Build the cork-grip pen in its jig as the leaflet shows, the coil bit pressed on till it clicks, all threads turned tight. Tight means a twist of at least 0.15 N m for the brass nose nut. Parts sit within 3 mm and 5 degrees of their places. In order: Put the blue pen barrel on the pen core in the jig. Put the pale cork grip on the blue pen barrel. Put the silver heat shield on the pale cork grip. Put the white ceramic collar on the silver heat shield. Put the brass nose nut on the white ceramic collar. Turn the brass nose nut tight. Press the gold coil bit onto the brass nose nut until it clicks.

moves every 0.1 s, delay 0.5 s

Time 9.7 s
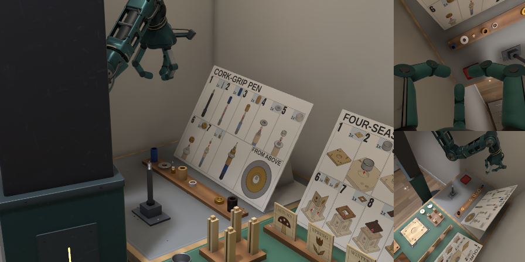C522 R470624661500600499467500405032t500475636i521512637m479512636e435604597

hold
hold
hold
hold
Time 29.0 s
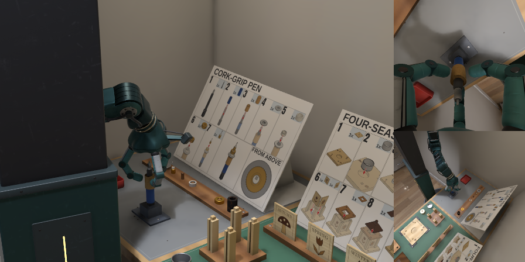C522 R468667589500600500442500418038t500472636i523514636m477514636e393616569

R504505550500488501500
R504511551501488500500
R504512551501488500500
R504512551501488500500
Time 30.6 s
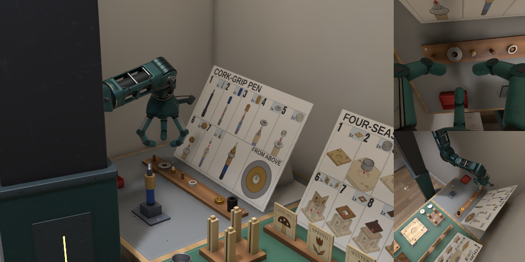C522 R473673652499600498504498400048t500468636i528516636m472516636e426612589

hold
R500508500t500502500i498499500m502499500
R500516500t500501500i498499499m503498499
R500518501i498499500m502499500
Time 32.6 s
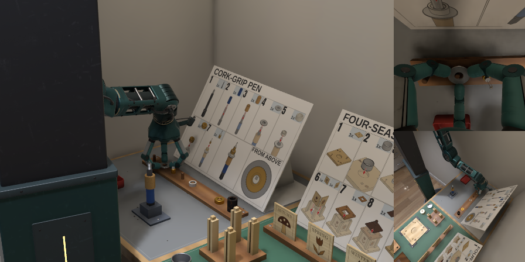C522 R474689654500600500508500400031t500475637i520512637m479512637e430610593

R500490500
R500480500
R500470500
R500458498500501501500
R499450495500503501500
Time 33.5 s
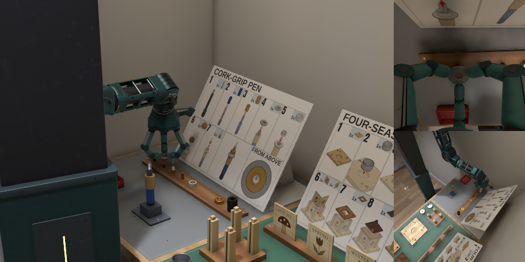C522 R474679654500600500508500400031t500475636i520511636m480512636e428611591

R496476453
R495485449500502500500
R495492446499503500500
R495496445499503501500
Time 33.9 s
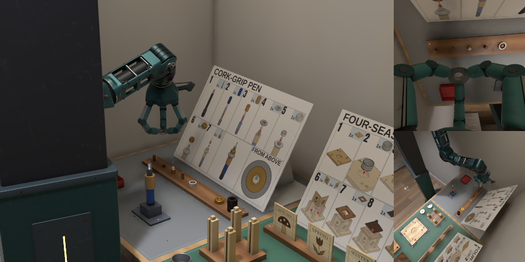C522 R473658647500600500503500400031t500475636i520511636m480512636e425613587

R496497445499503501500
R496498445499503500500
R496498446499503500500
R495498449
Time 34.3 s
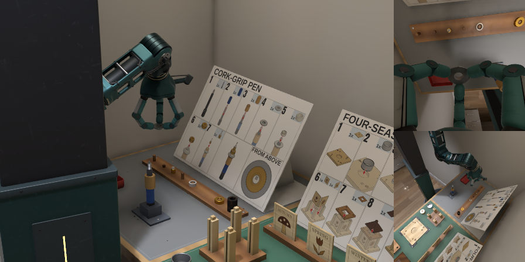C522 R472649628500600501500501400031t500475636i520511636m480512636e420615579

R496498460499502501500i497497497
R498499473499503501500i497497497m503497498
R500500486499502500500i497497498m503497499
Ri497497498m503497498
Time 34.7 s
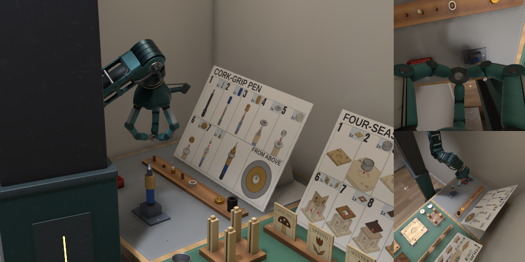C522 R470647605500600501495501400031t500475636i520511636m480512636e411617572

Ri497497498m503497498
Ri497497498m503497498
R500501500i497497498m503497498
R500506500i497496498m503497498
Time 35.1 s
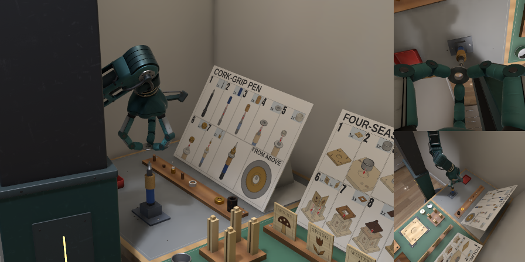C522 R468647590500600501491501400031t500475636i520511636m480512636e407617570

R500512500i497496498m503497498
R500520500i497496498m503497498
R500526499i497496498m503497498
R500527499i497496498m502497498
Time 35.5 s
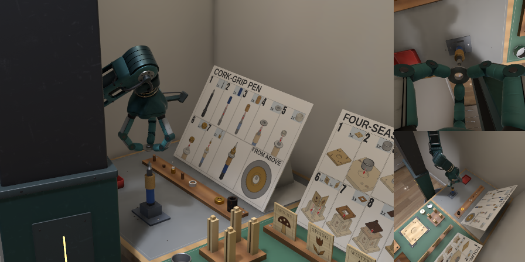C522 R468647589500600500492500400031t500475636i520511636m480512636e407617570

R500524500i497496498m502497498
R500518500i497496498m502497498
R500512500i497496498m502497499
R500506500i497496498m502497499
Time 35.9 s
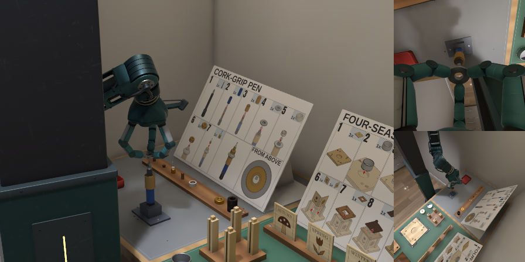C522 R468653589500600500492500400031t500475636i520511636m480512636e405617570

Ri497496498m502497499
Ri497496498m502497498
Ri497496498m502497498
Ri498497498m502498499
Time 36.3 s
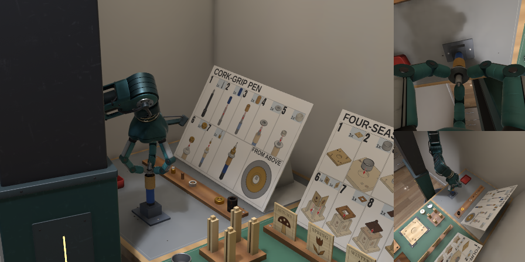C522 R468662589500600500491500400031t500475636i520511636m480512636e402617570

Rt500501500i499499500m501499500
Rt500499500i501500500m499500500
Rt500498500i501501500m499501500
Rt500497500i502501500m498501500
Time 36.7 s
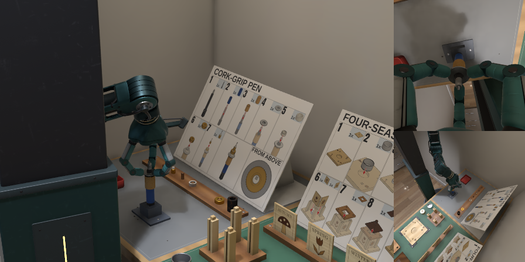C522 R468663589500600500492500400031t500475636i520511636m480512636e402617570

Rt500496500i504502500m496502500
Ri505503500m495503500
hold
R500498500t500497500i504502500m496502500
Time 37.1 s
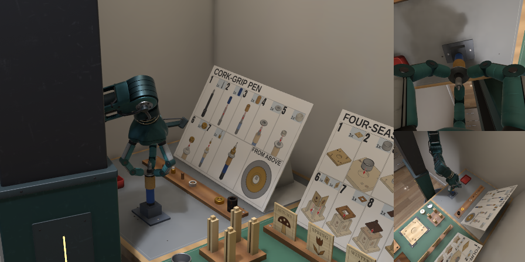C522 R468663589500600500492500400031t500475636i520512636m480512636e402617570

R500492500
R501484501500501500500t500500501i498499501m502499501
R504475506500504500500t500503500i496498500m504498500
R509471513500508500500t500504500
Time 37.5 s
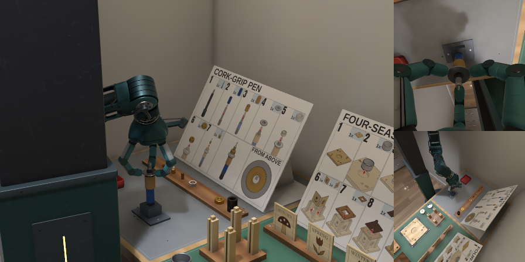C522 R468663589500600500491500400040t500471636i524514636m476514636e402617570

R517483524500510501500t500505500i497498500m504498500
R525500535500511501500t500502500i498499499m502499499
R528512540500511500500t500503499i496497498m504497498
R528516540500511499500t500499500i500500501m501500500
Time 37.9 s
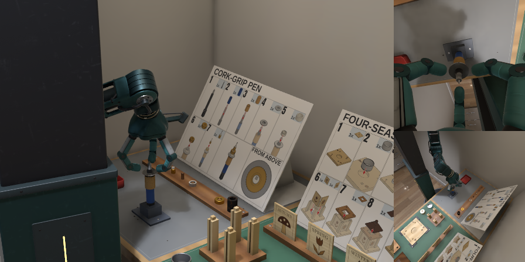C522 R469658590500600500490500400044t500469636i526515636m474515637e402617570

R527518538501511499500t500501499i498499499m503499499
R526520537501511499500t500501501i501501501m499501501
R524525534501511499500
R521532530500511499500
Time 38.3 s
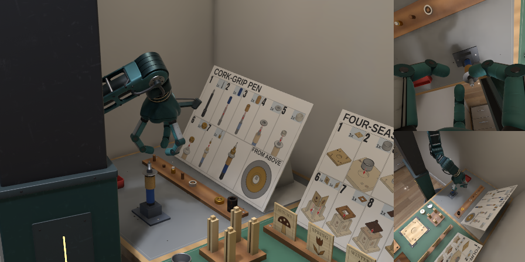C522 R476654601499600499476499403035t500474636i522513636m478513636e410617571

R516538523500511499500
R511541516501510499500
R506534508501506499500
R502524502
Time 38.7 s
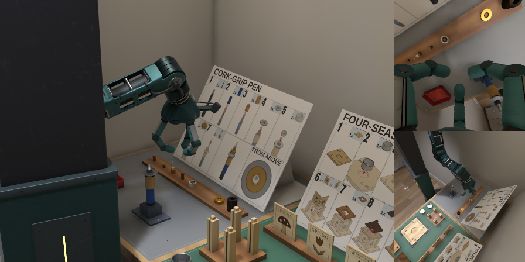C522 R488662617499600500461499408032t500475636i521512636m480512636e420615576

R500512499
hold
R499501499
R500501500500501500500
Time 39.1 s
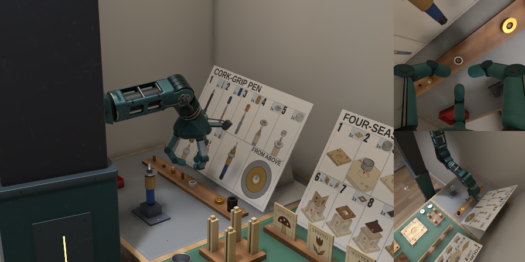C522 R494677626499600500448499415033t500475636i521512636m479512636e426614581

hold
R500500500500500500500
hold
R499505500
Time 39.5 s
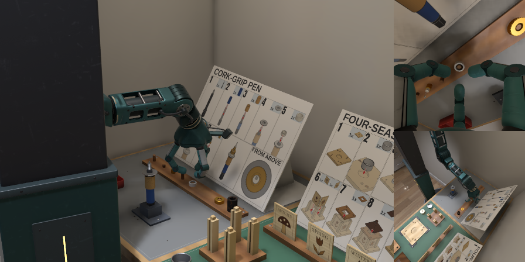C522 R494681626500600500447500415033t500475636i521512636m479512636e427613581

R500512500t500503500i498499500m502499500
R500517500t500502499
R500519500t500503498i496498498m504498498
R500516500t500499500i499500500m501500500
R500509500t500501500i498499499m502499499
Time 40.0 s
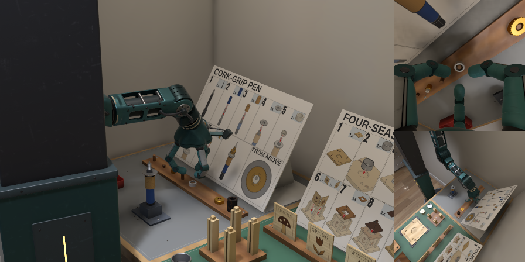C522 R494681626500600500447500415033t500475636i521512636m479512636e427613581

R500504500t500500501i500500501m500500501
R500501500t500501500i499499500m501499500
Rt500500501i500500501m500500501
Rt500501499i498499499m502499499
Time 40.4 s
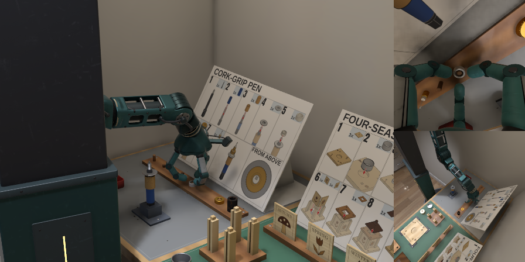C522 R494688626500600500447499415028t500478636i520511636m480511636e428613582

Rt500504499i496497498m504497498
Rt500505497i493496496m507496496
Rt500505498
Rt500498501i502501502m498501502
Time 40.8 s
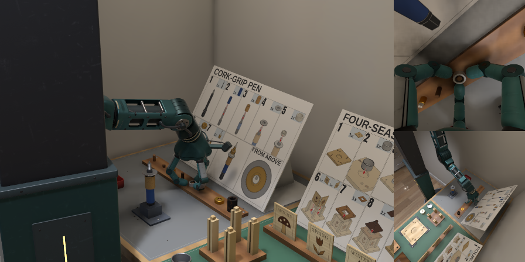C522 R494690626500600500447500415026t500478636i518511636m482511636e429613582

Rt500499501i501501502m499501502
Rt500501500i498499500m502499500
Rt500505498i494497497m506497497
hold
Rt500505498i495497497m505497497
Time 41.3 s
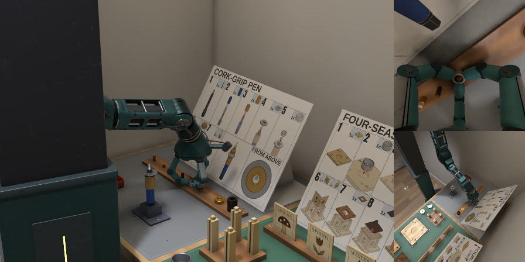C522 R494690626500600500447500415017t500482634i514508634m486508634e429613582

hold
hold
R500495500
R500489500
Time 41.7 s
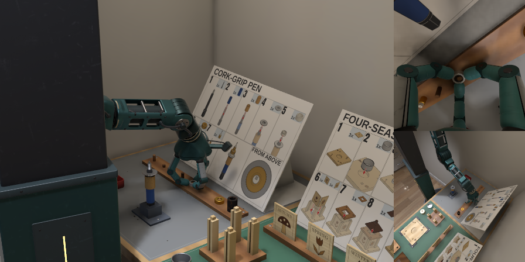C522 R494690626500600500447500415017t500482635i514508635m486508635e429613582

R500478500
R499467500
R498456498
R496450494
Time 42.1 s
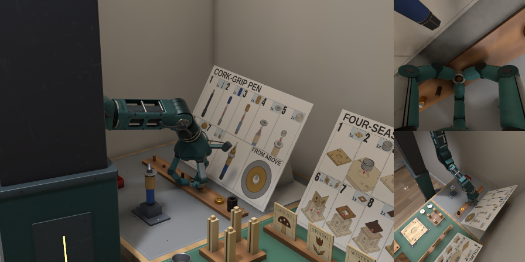C522 R494690626500600500447500415016t500483635i514508635m486508635e429613582

R491449487
R485453479
R480461470
R475469464
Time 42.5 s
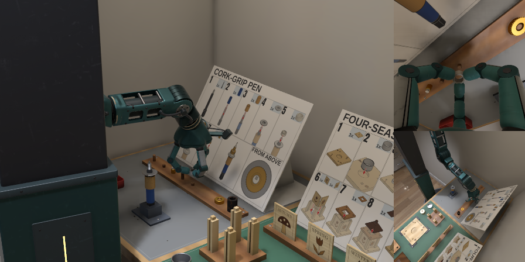C522 R494679626500600500447500415016t500483635i514508635m486508635e427613581

R470479459
R469487456
R468493455
R470496457
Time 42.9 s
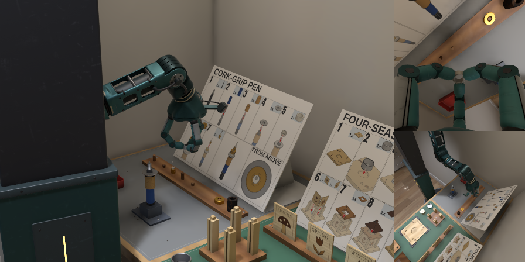C522 R490659619501600500447501415016t500483635i514508635m486508635e422615578

R476497466
R483498477
R492500489
R498501496
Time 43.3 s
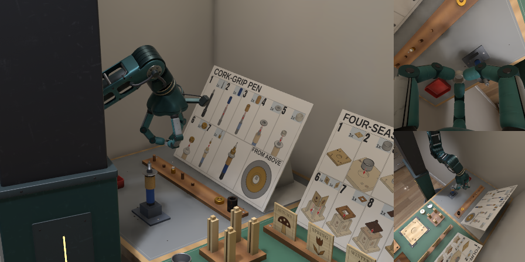C522 R478650602501600500447501415016t500483635i514508635m486508635e410617572

hold
hold
R500508500
R500516500
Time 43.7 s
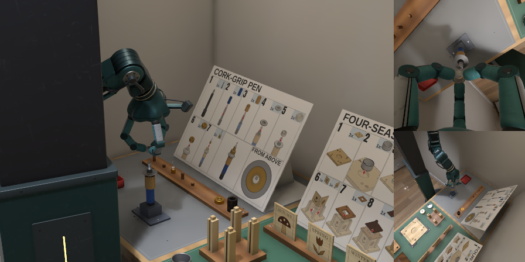C522 R468649590500600500447500415016t500483635i514508635m486508635e398616570

R500524500
R500527500
R500523500
R500515500
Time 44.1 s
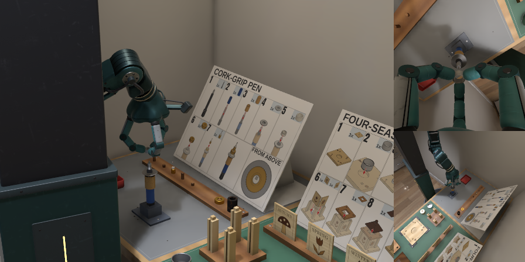C522 R468650589500600500447500415016t500483635i514508635m486508635e398616570

R500507500
hold
hold
Rt500503498i496498498m504498498
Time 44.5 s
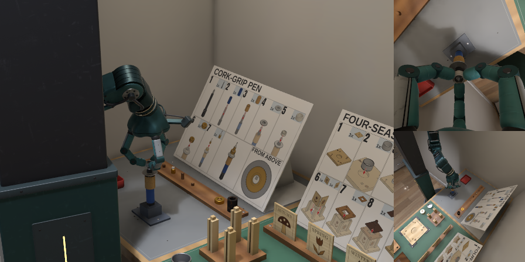C522 R468660589499600500447499415016t500483635i514508635m486508635e395616569

Rt500501499i499499499m501499499
Rt500499500i501500500m499500500
Rt500499500i501501500m499501500
Rt500498500i502501500m498501500
Rt500498500
hold
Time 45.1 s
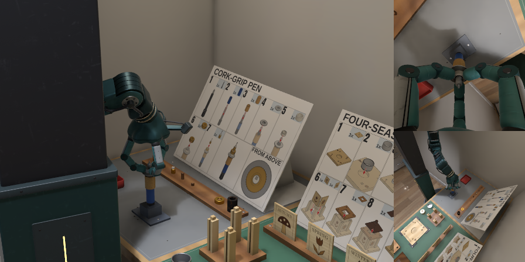C522 R468662589500600500447500415016t500483635i514508635m486508635e394616569

Ri502501500m499501500
R500499500t500498501i503502501m497502501
R500493500t500493501i507504501m493504501
R501484500500499500500
R508475502500493500500
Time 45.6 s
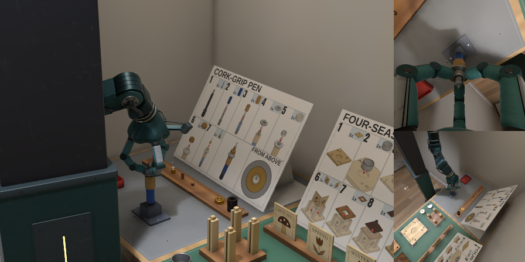C522 R468662589500600500447500415021t500480635i516509635m484509635e394616569

R517473505500487500500
R531485509500484500500
R542502513500483501500
R546512514500483501500
R546515514501484500500
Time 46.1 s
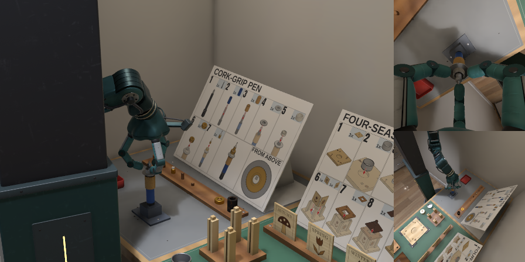C522 R468659589500600500447500415033t500474636i521512636m479512636e395616569

R545517514501484500500
R543519513500484499500
R539525512500484499500
R535531510501483499500
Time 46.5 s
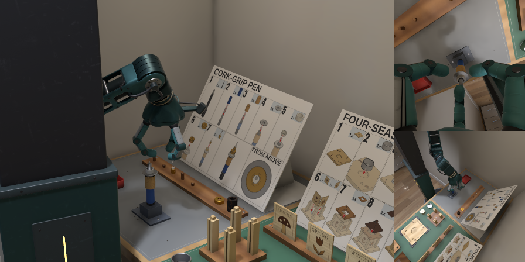C522 R480653593500600500466500406037t500473636i523513636m477513636e412616571

R527537508501483500500
R518540506500485500500
R508534503500491499500
R502523501
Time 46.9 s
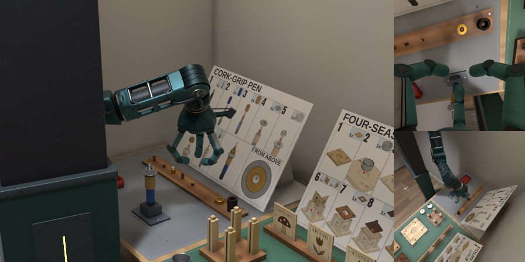C522 R499660598499600500489500401037t500473636i523513636m477513636e433612573

R499511499
R499503499
R500500499500500500500
R500501500
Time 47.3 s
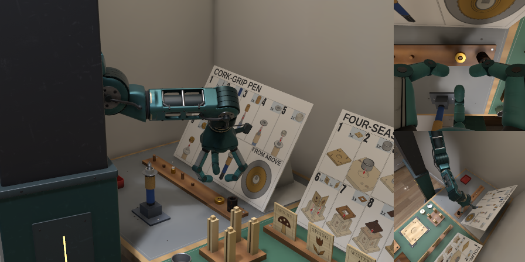C522 R511675602499600500513500401037t500473636i523513636m477513636e450604576

hold
hold
R500505500
R499511500t500503500i498499500m502499500
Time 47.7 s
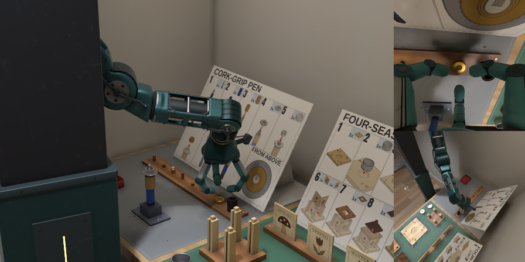C522 R512681602500600500516500401037t500473636i523513636m477513636e453603576

R500517500t500503499i498499499m502499499
R500519500t500505498i495497498m505497498
R500515500t500501500i499500500m501500500
R500509500t500501499i498499499m502499499
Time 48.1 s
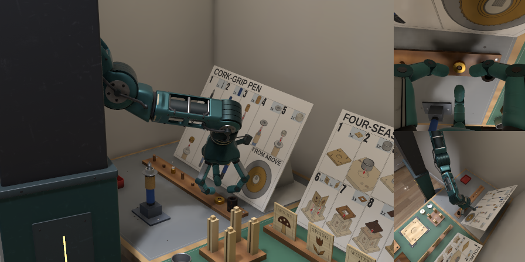C522 R512682602500600500516500401037t500473636i523513636m477513636e453602576

R500504500t500499501i501501501m499501501
Rt500501500i498499500m502499500
Rt500499501i501500501m499500501
Rt500502501i499499501m501499501
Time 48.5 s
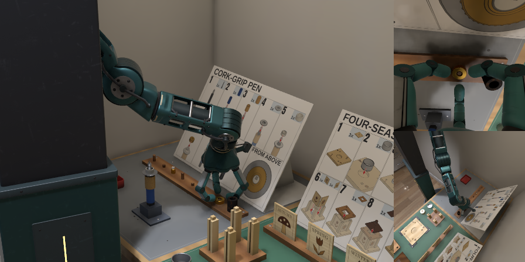C522 R512688602500600500516500401032t500476636i521512635m479512635e457600577

Rt500504501i497498501m503498501
hold
Rt500504500i496498500m504498500
Rt500504500i496498500m501500500
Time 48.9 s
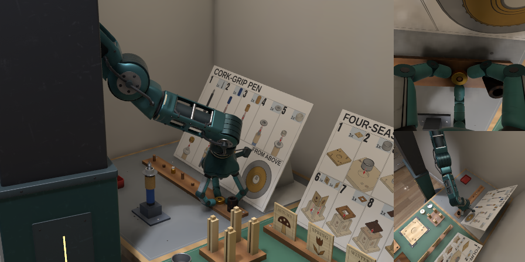C522 R512691602500600500516500401030t500476635i520512635m480512635e459598577

Rt500500499i498499499m502499499
Rt500502497i495497496m505497496
Rt500504496i492496494m509495494
hold
